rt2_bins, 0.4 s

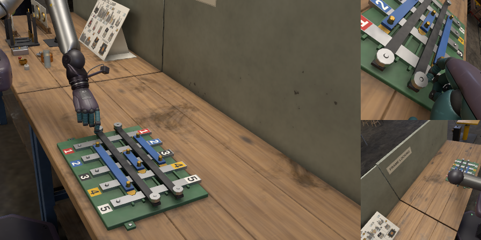R 366 -193 40, 0 0 -100, 0 -100 0, 41, tips 15 10 114, 13 89 115, 6 44 75, -10 40 66, -21 39 59. Base. Camera -17 -1390 702, 47 76 -45, 86 -50 5

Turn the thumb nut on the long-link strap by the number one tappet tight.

0 146 144 128 128 128 128 160 128 128 128 129 126 128 128 128 128 128 128 128 128 128 128 128 128 128
